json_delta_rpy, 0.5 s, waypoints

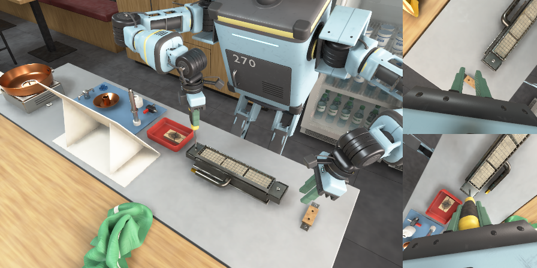R 407 -71 194, -1 1 -100, 60 80 0, 29. L 460 343 151, 16 -34 -93, -90 -44 1, 24. Base. Camera 1005 387 802, -60 -43 -67, -57 82 -1

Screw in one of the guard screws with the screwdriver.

{"right": {"position": {"x": -0.4, "y": -1.3, "z": -2.0}, "rotation": {"roll": 0.1, "pitch": -0.1, "yaw": -20.0}, "grip": 0.00}, "left": {"position": {"x": -0.1, "y": 0.2, "z": -0.3}}}
